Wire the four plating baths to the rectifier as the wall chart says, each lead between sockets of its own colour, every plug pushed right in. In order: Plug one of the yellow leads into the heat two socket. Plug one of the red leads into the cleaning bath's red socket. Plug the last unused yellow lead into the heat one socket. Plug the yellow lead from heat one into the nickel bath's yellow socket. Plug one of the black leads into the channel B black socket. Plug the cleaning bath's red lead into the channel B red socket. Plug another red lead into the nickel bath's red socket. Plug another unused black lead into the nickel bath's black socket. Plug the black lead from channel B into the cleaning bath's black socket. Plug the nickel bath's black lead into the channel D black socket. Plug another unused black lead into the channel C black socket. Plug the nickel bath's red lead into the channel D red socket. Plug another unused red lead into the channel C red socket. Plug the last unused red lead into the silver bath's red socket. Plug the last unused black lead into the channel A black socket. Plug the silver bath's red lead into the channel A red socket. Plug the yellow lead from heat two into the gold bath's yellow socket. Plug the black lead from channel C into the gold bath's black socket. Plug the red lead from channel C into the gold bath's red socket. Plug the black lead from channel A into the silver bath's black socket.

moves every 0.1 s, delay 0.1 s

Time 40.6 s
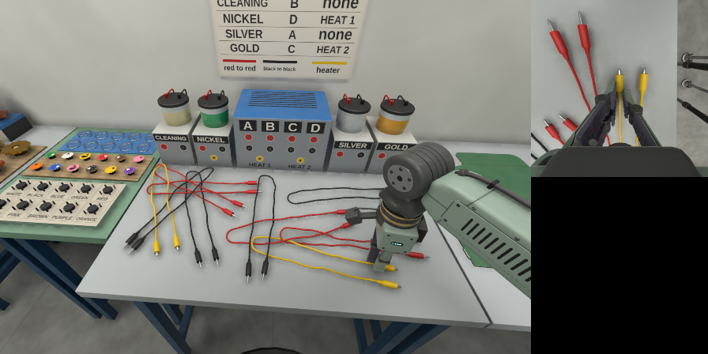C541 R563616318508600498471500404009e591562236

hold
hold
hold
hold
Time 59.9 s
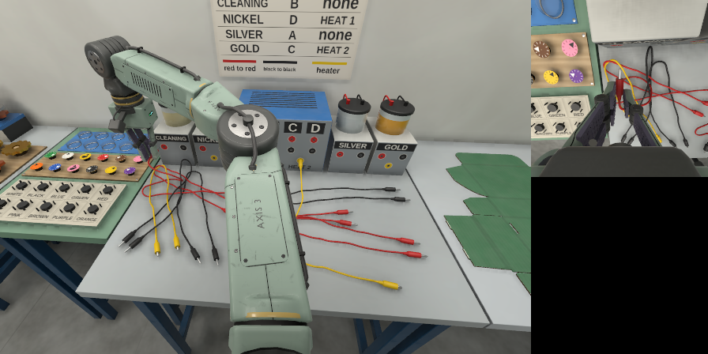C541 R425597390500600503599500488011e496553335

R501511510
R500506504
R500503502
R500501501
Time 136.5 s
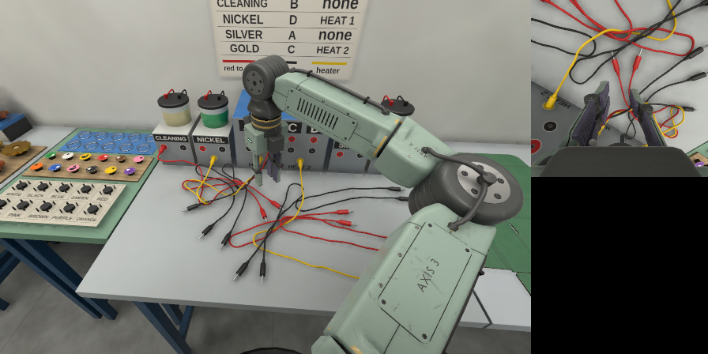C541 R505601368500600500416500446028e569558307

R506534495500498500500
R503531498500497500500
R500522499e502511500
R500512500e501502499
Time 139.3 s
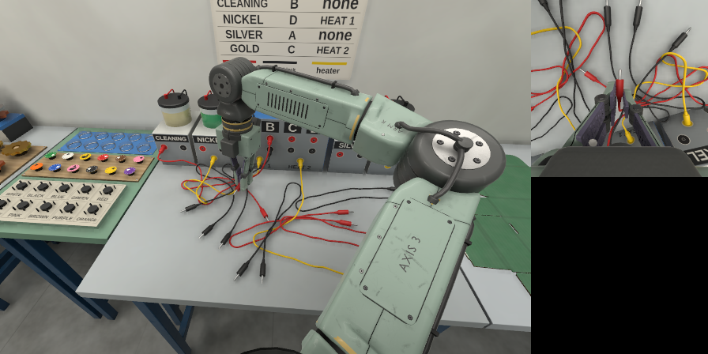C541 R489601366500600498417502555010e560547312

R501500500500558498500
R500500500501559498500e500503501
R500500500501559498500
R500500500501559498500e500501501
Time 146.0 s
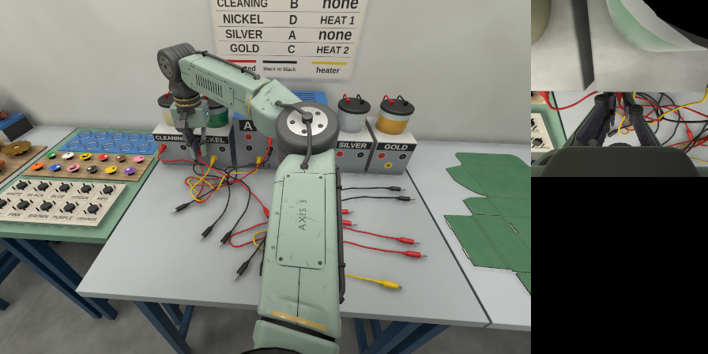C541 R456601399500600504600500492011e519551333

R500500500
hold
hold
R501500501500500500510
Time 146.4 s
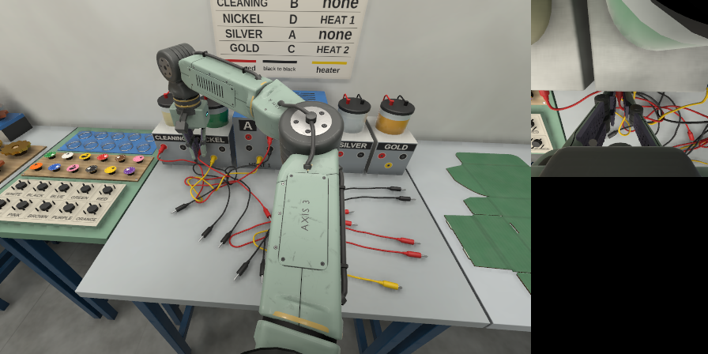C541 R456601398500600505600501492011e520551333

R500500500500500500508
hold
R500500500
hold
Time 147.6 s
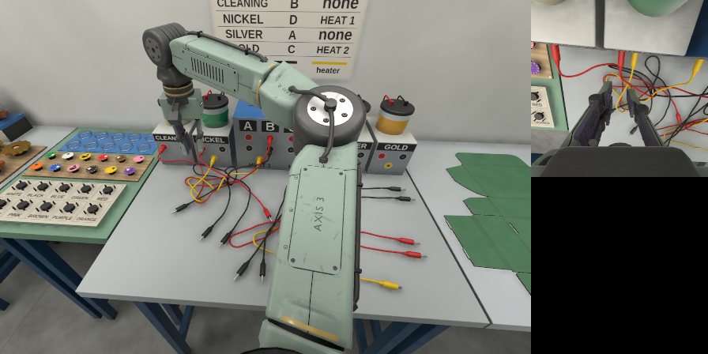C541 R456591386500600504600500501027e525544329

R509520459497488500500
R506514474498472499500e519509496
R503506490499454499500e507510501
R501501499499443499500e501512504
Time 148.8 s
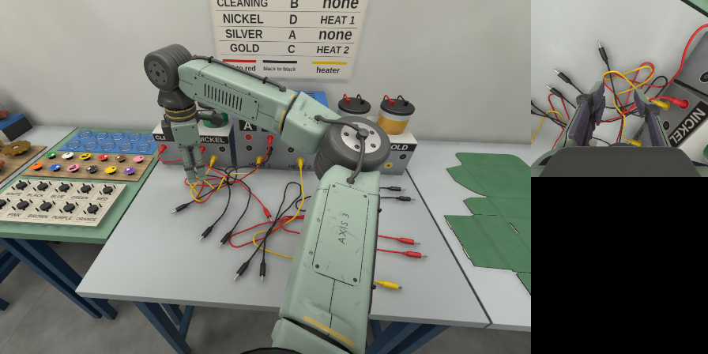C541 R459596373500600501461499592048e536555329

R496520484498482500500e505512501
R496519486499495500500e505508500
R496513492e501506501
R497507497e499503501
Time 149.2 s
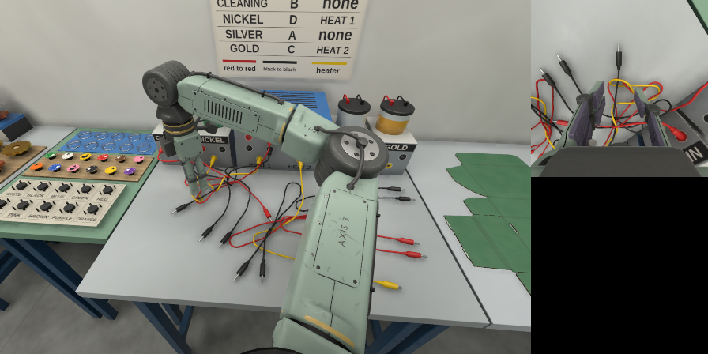C541 R457603368500600499439500580048e537560330

R498504499
hold
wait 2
R500500500500500500470
hold
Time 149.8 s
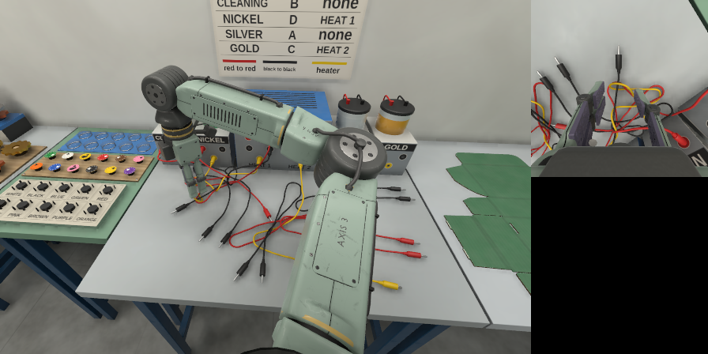C541 R456605367500600499440500580048e537561330

hold
hold
hold
hold
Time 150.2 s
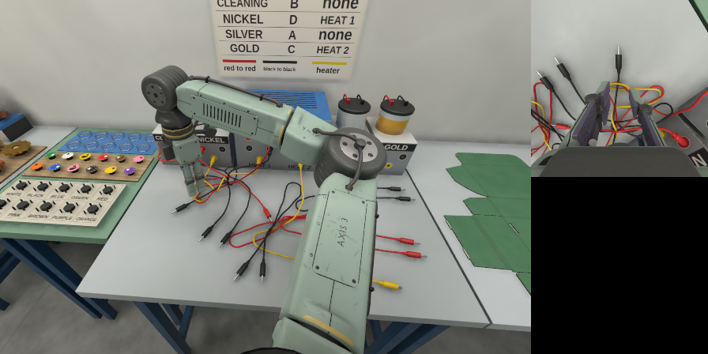C541 R456605367500600499440500580027e537561330

hold
hold
R496502496
R489505490500499500500
R484507486
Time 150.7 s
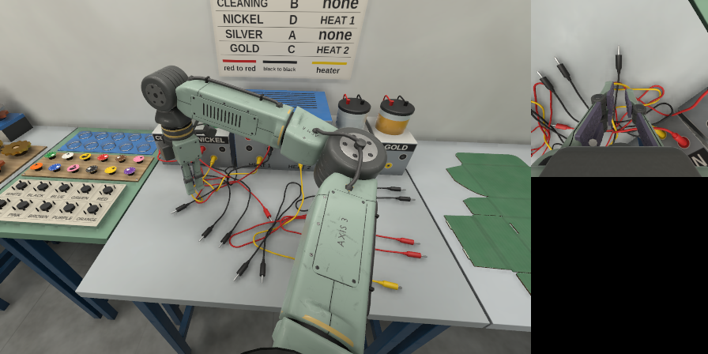C541 R456605367500600499440500580018e537561330

R482508485
R486512488
R493520494e498507502
R498523498e501509501
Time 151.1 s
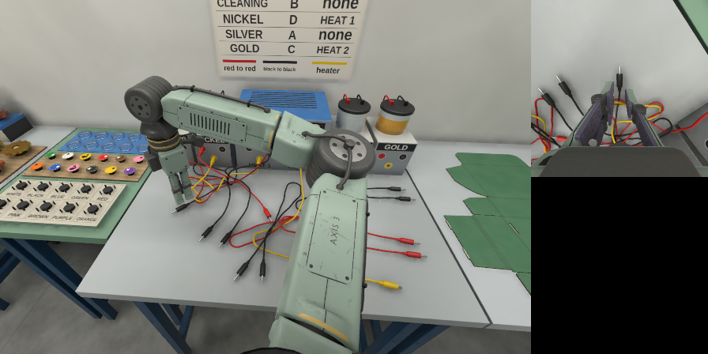C541 R449609361500600499439500579018e533563332

R500521500e504510500
R502514501
R505507504
R505501504
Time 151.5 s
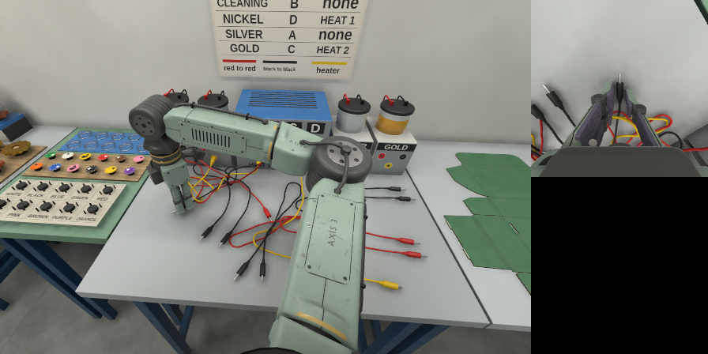C541 R449617361500600499439500579018e534566332

R502501502
hold
hold
hold
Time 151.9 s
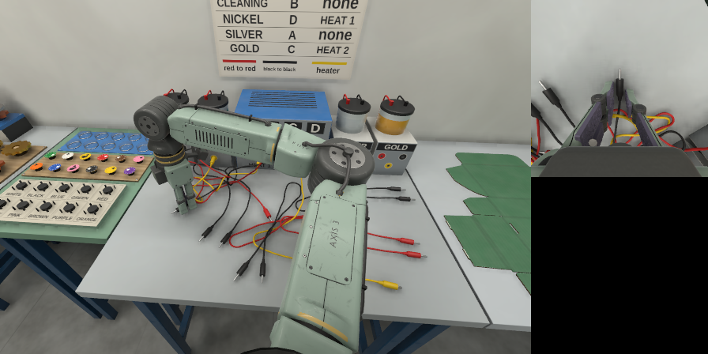C541 R450618362500600499439500579018e535567332

R500500500500500500482
hold
hold
hold
hold
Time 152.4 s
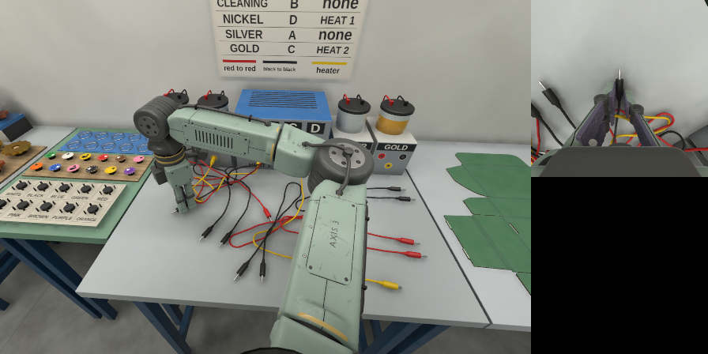C541 R450618362500600499439500579012e535567332

hold
hold
hold
R503486502
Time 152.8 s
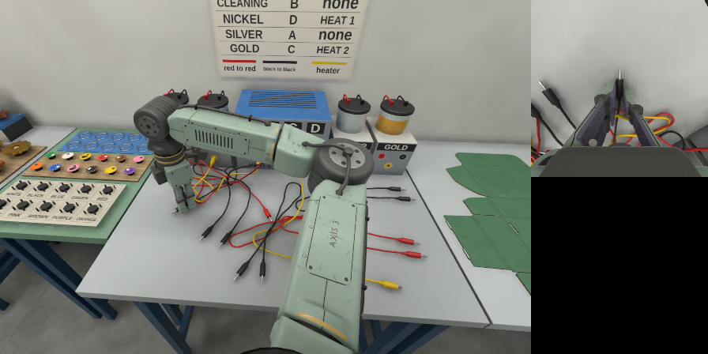C541 R450618362500600499439500579011e535567332

R507471506
R513461513500503501500e505480495
R516463517499510501500
R513475513499528501500
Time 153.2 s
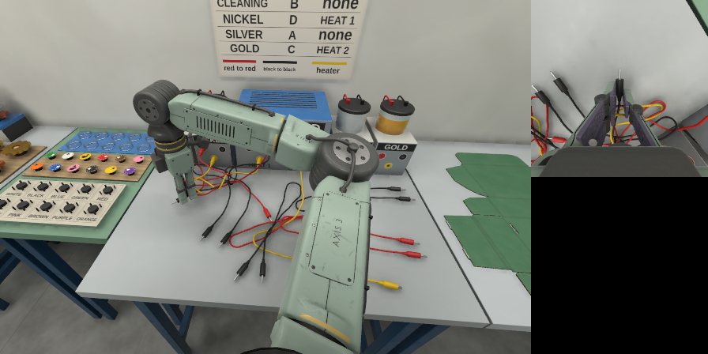C541 R453608364499600499440500580010e536563331

R505491505499546500500e503488496
R500499501499556499500e500487497
R500500500499558499500
R500500500499558499500e501487496
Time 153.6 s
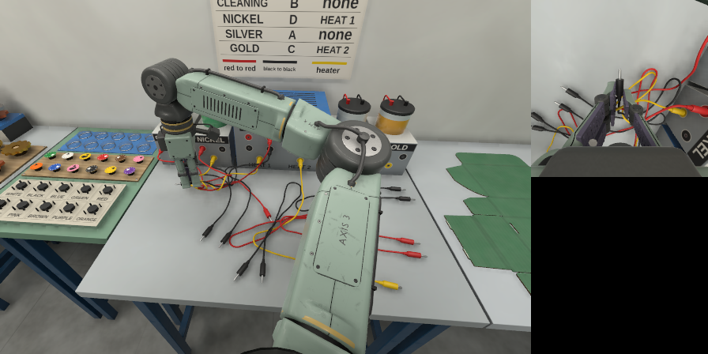C541 R456602368498600499492501600010e537557329

R500501500499558499500
R500499500499559499500e500486496
R500500499499558500500
R500499500499559500500e500485495
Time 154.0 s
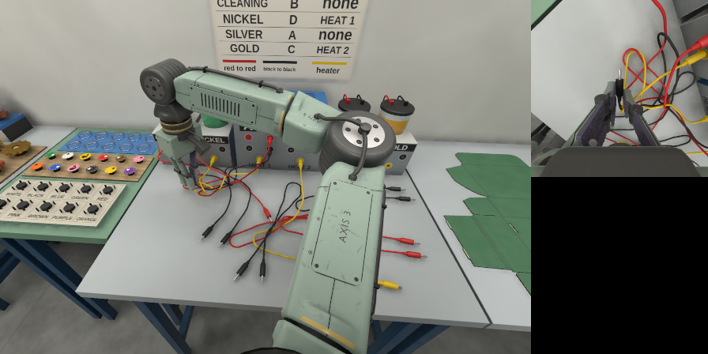C541 R456602368499600499568502574010e537552328

R502500502499556500500
R513494515501539499500
R525489529503521500500e507492494
R531486538504511500500e507493494
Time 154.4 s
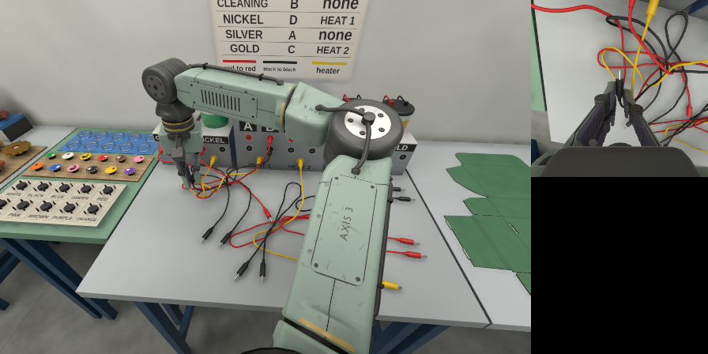C541 R458601370499600500600501509010e537547326

R530488539504508499500e504496496
R521498536504507499500e498501501
R510509529503505499500
R503514520502503499500
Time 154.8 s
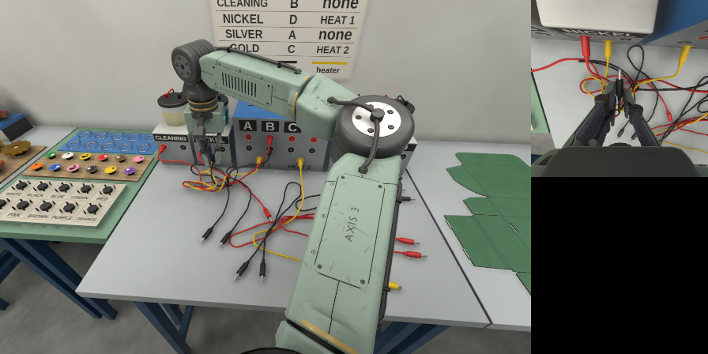C541 R469597385499600505600501496010e539545325

R500512511
R500507505
hold
hold
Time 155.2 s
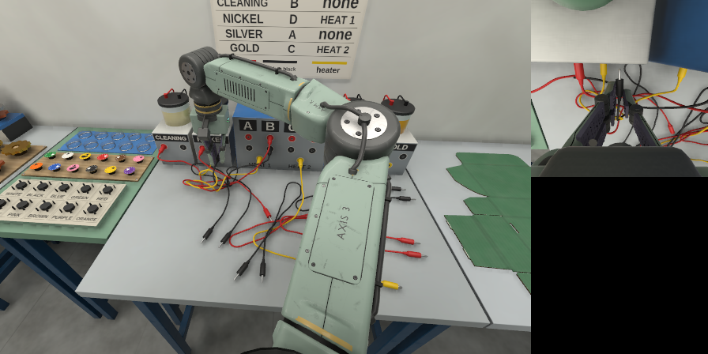C541 R470601391500600506600500493010e537548327

R500500500
hold
hold
R500501504500501500500
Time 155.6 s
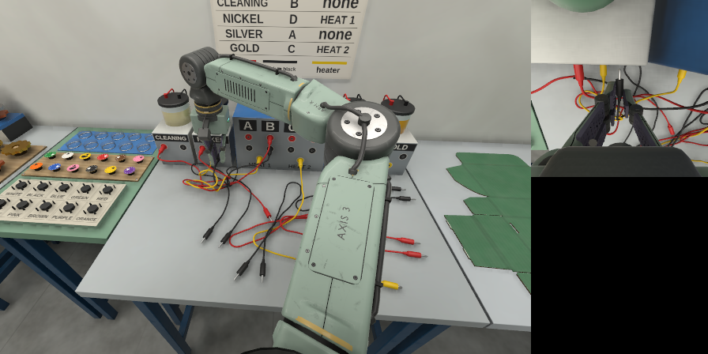C541 R470601391500600507600500493010e537548327

R500501507
R500501510500501499500
R501500510
R501500510
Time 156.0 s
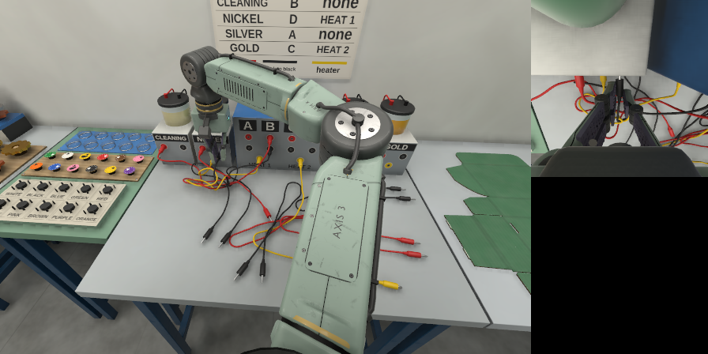C541 R470601394501600506600499492010e535549327

R501501512
R501501512
R501501511
R501501510
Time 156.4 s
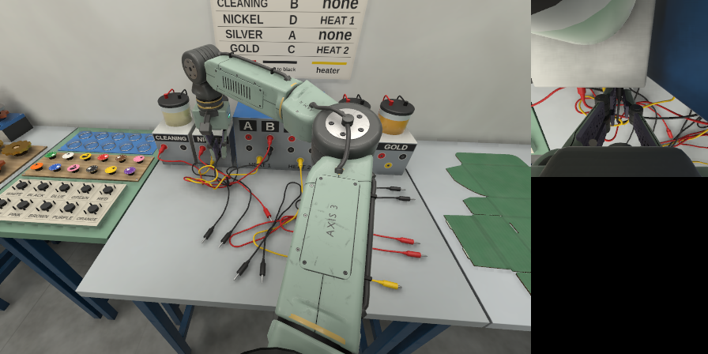C541 R471601397501600505600499492010e532550329

hold
R501501504
R500501501e504495497
hold
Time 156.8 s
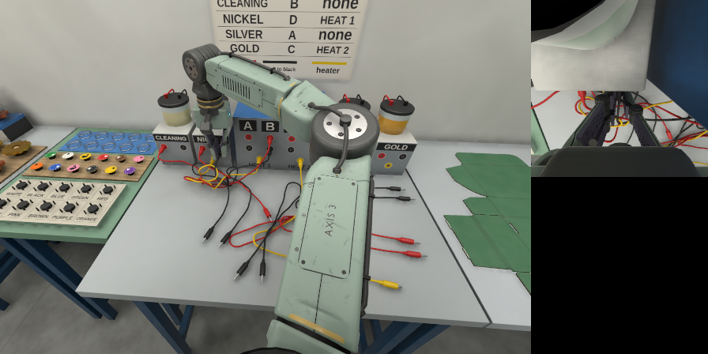C541 R471601397501600505600499492010e532550329

R500501501
hold
hold
R500501501501500501510
R500501501501500501508
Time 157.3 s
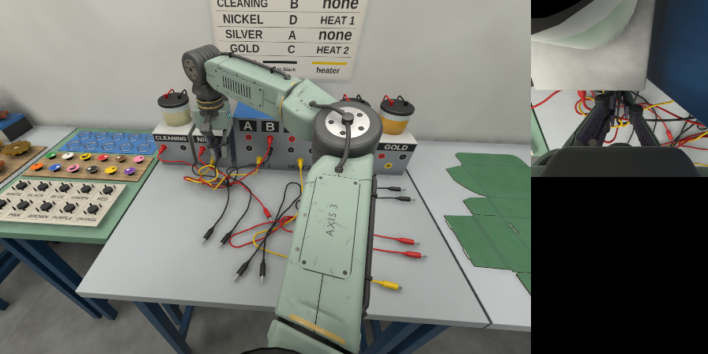C541 R471602397501600506600499492010e532549329

hold
R500500500
hold
hold
R500485499
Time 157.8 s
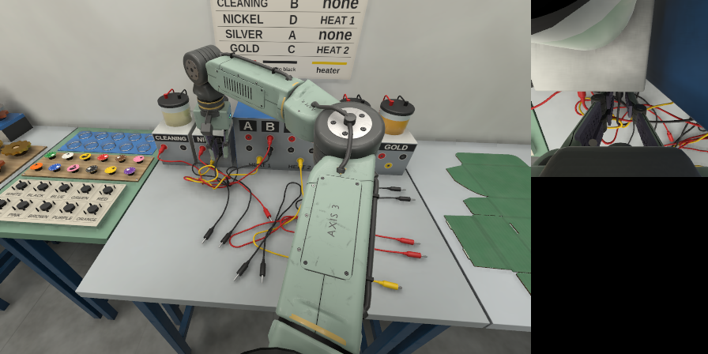C541 R471602397500600507600500492019e533549328

R500472497
R499467485500494500500
R499475471499488499529e512484489
R505489461499485499500e525489485
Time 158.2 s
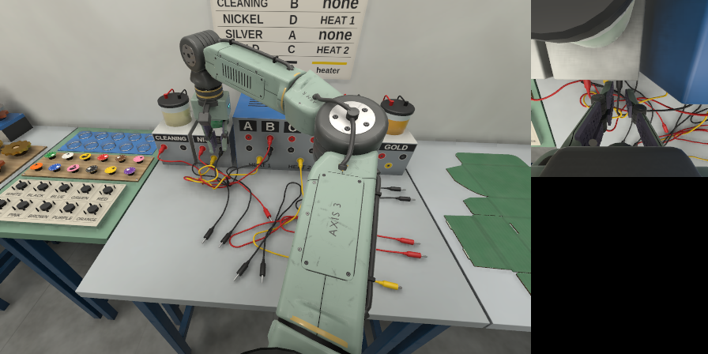C541 R471593395500600507600500495019e533546327

R512500456499484500500e534495482
R518508455498484500500e539501480
R520511456498484500500
R520513457498484500500
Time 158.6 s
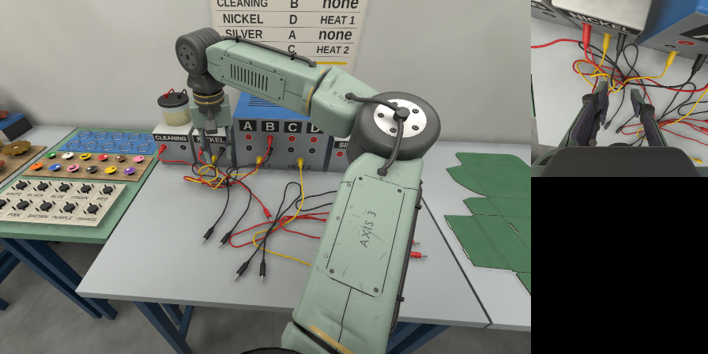C541 R474591378499600506599499517041e546543320

R521513457498484500500
R521513457498484500500e533507477
R519511460498482499500
R513508473499467498500
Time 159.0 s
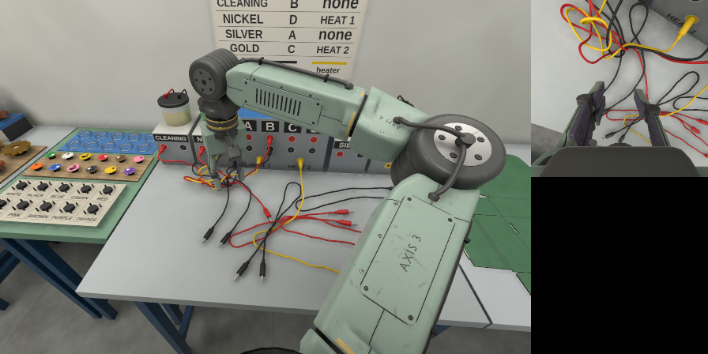C541 R482596361498600505592500538048e560546311

R505503490500452498500e508520501
R501502499500443498500e502520506
R500501500500441498500
R500500500500441498500e499517507
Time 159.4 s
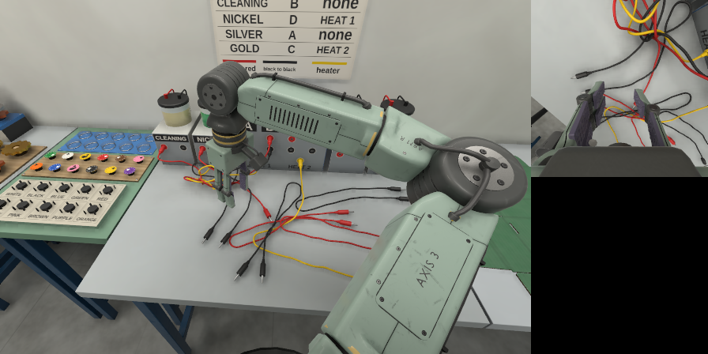C541 R486598354498600504555497584048e565552309

R500500500501441498500e500502501
R500500500502442498500e499498500
R500500500502442498500e499501501
R500501500501442498500e499498500
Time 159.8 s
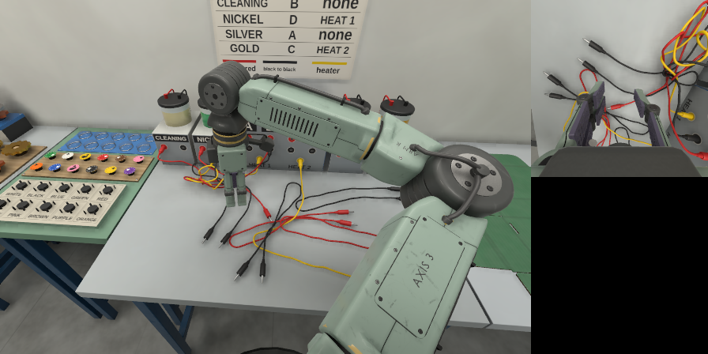C541 R486598354498600504475496597048e565556310

R500502498500445498500e500500500
R501509489497460499500
R501516481494478500500
R500517483495492500500
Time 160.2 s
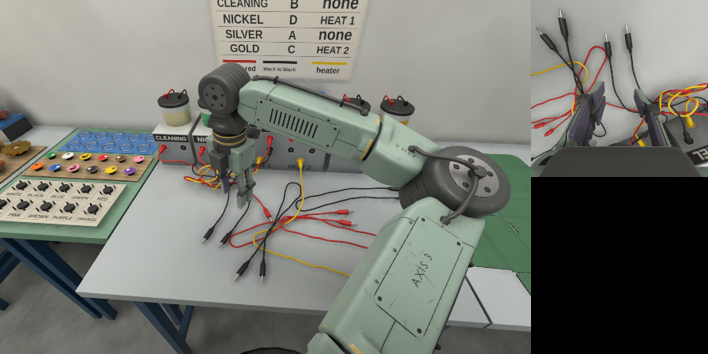C541 R486599352498600501417497556048e565557310

R498512490
R498507496
R499504498
hold
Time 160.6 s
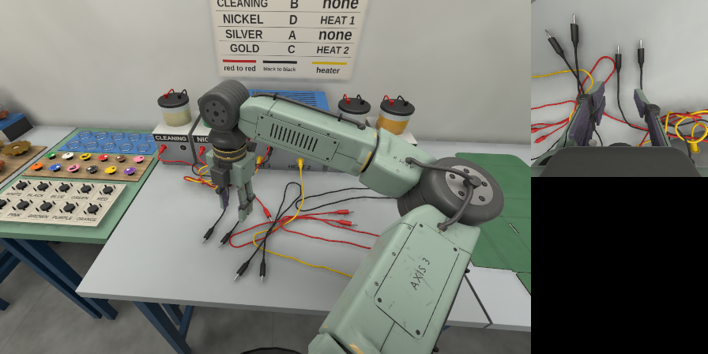C541 R485605347498600497413500549048e566561310

hold
hold
R498505495500500500468
R496511490499500500500e502502499
R494515487
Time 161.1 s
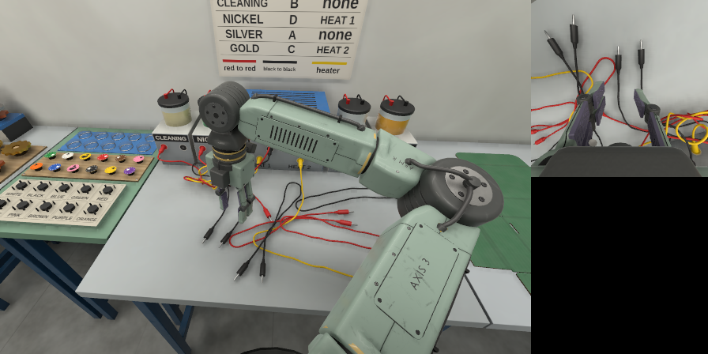C541 R485606346498600497413500550047e567562310

R494515487499500501500
R495516488499500501500
R496516491
R498512494499500501500
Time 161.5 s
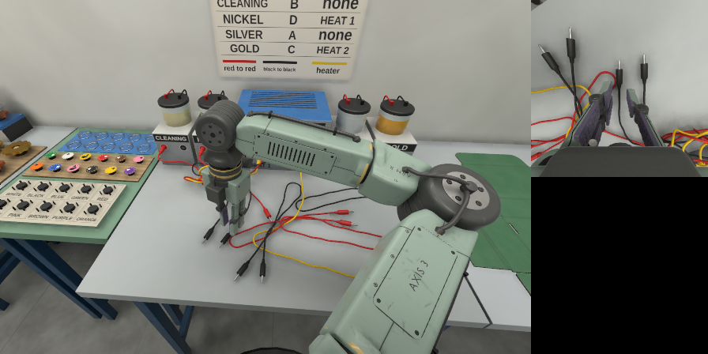C541 R483612341497600495413500550018e567565310

R499508497
hold
R499501500
R496500502
